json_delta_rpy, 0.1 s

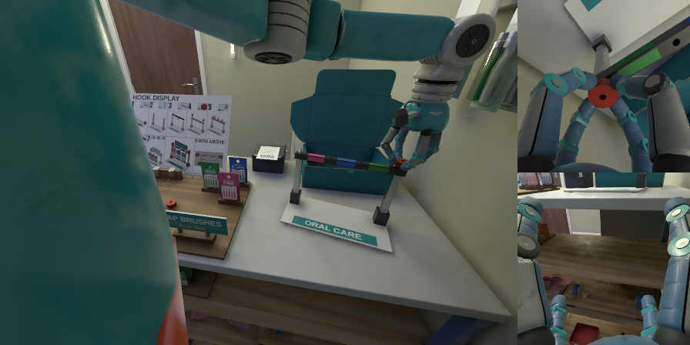R 302 -62 815, 48 88 5, 62 -30 -73, 126, tips 0 -73 123, 72 0 123, 0 72 123, -72 0 123. L 591 220 1036, 0 0 -100, -70 71 0, 21, tips 0 17 122, 18 0 122, 0 -18 122, -17 0 122. Base. Head 57 30. Camera 125 76 1226, 47 73 -50, 84 -54 0

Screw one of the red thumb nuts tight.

{"left": {"rotation": {"roll": 0.0, "pitch": 0.0, "yaw": -12.2}, "grip": 0.05, "index": {"index_x": -0.3, "index_y": 0.0, "index_z": -0.9}}}
